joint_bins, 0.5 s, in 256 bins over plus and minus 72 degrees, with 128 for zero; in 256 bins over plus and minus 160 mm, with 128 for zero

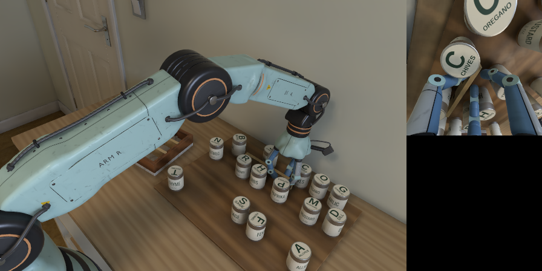R joints 10 59 53 -1 70 169, 624 -123 45, -14 -1 -99, -99 -2 14, 28, tips 0 -21 147, 19 11 147, -19 11 147. Torso joints 317. Base. Camera 26 -410 678, 54 57 -62, 73 -69 1

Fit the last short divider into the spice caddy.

128 128 128 128 128 128 30 128 133 129 124 126 128 132 126 128 128 128 128 128
